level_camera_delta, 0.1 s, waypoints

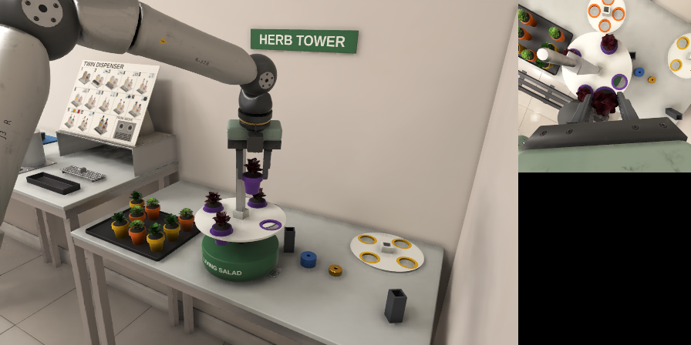R -8 288 760, -2 98 21, 100 1 6, 45. Base. Camera 560, 1 35 94, 100 -2 0

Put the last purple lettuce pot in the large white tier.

R545576518500507499495 B500500500
